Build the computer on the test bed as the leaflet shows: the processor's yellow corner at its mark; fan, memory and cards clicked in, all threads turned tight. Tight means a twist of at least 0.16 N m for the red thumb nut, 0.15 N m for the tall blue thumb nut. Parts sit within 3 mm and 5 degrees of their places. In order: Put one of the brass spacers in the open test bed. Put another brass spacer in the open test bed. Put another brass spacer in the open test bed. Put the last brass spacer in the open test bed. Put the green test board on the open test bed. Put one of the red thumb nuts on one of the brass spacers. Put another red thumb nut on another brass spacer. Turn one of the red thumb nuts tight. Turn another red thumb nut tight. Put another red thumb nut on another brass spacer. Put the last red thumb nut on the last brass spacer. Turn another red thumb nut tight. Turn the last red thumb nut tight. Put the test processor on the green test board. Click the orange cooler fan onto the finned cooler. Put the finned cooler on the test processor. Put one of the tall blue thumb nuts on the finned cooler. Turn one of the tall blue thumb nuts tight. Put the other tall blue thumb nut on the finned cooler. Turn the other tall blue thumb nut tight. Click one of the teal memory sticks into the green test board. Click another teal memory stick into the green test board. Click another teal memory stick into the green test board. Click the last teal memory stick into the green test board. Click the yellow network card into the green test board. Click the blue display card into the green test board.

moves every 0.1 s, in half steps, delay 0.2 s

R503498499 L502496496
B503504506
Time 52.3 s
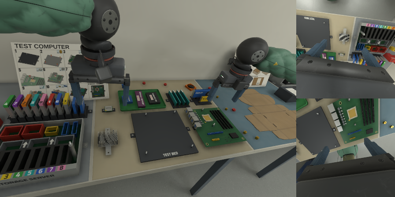C539 R592589367500600500599500511110e713559347 L477571325500600500401500488110e407490223

B510514519
R496498498 L497500501 B517525532
B521530539
B519527536
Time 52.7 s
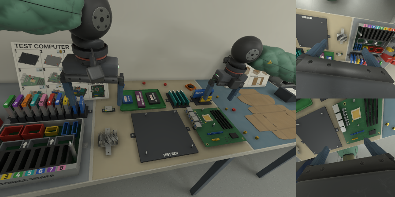C539 R584589369499600500599501515110e707559351 L471570323499600500401499485110e404490220

B512517523
hold
hold
hold
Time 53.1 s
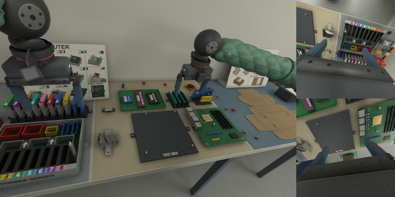C539 R556590374501600500597499523110e682559368 L447573320501600500403501476110e393490209

hold
hold
hold
hold
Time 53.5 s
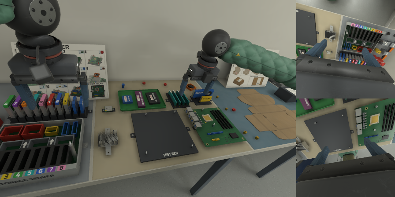C539 R561589373500600500597500523110e683559367 L452570318499600500403499477110e393489209

hold
hold
hold
hold
